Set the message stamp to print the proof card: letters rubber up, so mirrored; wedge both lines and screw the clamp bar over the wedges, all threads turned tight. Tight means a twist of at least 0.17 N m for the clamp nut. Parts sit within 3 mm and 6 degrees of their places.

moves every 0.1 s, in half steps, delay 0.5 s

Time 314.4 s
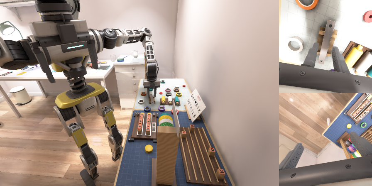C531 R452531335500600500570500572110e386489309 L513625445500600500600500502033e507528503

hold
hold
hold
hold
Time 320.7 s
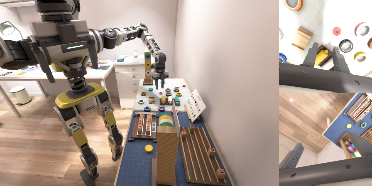C531 R452531335500600500570500572110e386489309 L531614462500600500597500525034e498518512

hold
L500500500
hold
hold
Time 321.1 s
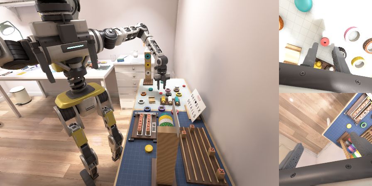C531 R452531335500600500570500572110e386489309 L534620467500600500599500515037e499520511

L499522498
L499544498
L500544500
L500534500
L498520501
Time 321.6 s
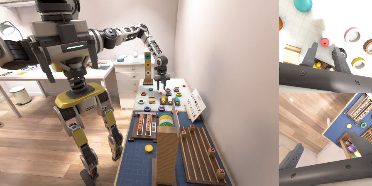C531 R452531335500600500570500572110e386489309 L533621467500600500599500515037e499520511

hold
L500500500
L502498499500500500463
hold
